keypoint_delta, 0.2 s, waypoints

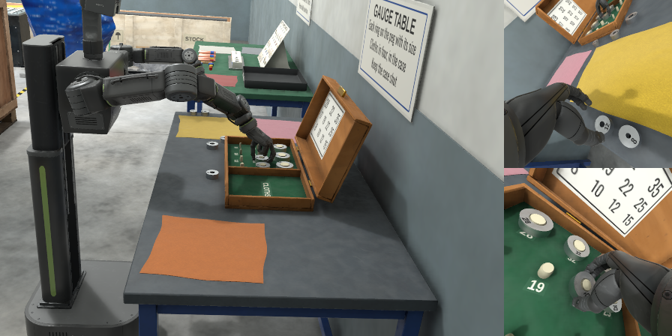R 81 678 1701, 0 100 0, 98 0 -22, 38, tips 14 12 105, 20 64 105, 5 63 105, -8 36 47, -18 35 43. L -165 637 2242, 0 100 0, -85 0 53, 50, tips 13 -8 105, 20 -71 105, 5 -70 105, -8 -34 56, -18 -33 50. Base. Camera 703, 3 39 92, 100 -7 0

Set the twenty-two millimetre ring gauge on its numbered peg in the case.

R500501501514499496485499503t500507499i500497499m500497499r500499499l500500500 L499500500497499504504499498t500500500i500499500m500500500r500500500l500500499 B500500500
